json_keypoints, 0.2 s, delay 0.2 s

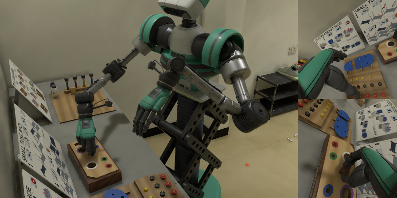R 549 -44 92, 1 -1 -100, 51 86 -1, 19, tips 15 29 124, 24 63 125, 7 64 125, -10 42 56, -22 42 51. L 457 229 313, 0 0 -100, -100 0 0, 96, tips 15 12 123, 21 -106 124, 4 -106 125, -13 -107 122, -28 -104 102. Base. Camera 995 864 844, -57 -68 -46, -76 65 -1
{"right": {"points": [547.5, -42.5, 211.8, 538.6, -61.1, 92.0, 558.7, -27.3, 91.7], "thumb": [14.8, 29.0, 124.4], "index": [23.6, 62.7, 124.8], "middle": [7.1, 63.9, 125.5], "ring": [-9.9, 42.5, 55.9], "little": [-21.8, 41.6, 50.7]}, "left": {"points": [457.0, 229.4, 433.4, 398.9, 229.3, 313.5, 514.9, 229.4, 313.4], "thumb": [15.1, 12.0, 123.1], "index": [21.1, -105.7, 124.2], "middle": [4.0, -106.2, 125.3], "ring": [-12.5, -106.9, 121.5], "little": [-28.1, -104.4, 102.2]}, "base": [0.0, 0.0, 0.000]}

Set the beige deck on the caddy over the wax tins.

{"right": {"points": [547.7, -42.2, 212.2, 538.5, -61.3, 92.4, 559.1, -26.7, 92.1], "thumb": [15.1, 27.6, 124.5], "index": [23.9, 63.9, 125.0], "middle": [6.9, 65.0, 125.5], "ring": [-10.4, 42.0, 56.4], "little": [-21.1, 40.8, 51.3]}, "left": {"points": [456.2, 229.3, 433.9, 398.2, 229.3, 313.9, 514.2, 229.3, 313.9]}}
